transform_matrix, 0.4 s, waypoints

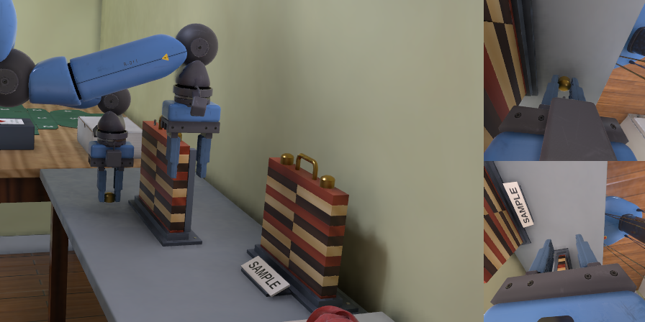R 489 -285 198, -1 0 -100, -100 0 1, 44. L 432 85 40, 0 0 -100, -100 6 0, 25. Base. Camera 85 -1489 520, 38 90 -23, 93 -37 9
right matrix: -0.004 -1.000 -0.005 0.489 -1.000 0.004 0.003 -0.285 -0.003 0.005 -1.000 0.198; gripper: 0.044
left matrix: -0.062 -0.998 0.003 0.432 -0.998 0.062 0.002 0.085 -0.002 -0.003 -1.000 0.040; gripper: 0.025
base: 0.000 0.000 0.000

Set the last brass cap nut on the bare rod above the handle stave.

left matrix: 0.377 -0.926 0.004 0.438 -0.926 -0.377 0.003 0.085 -0.001 -0.005 -1.000 0.082; gripper: 0.000
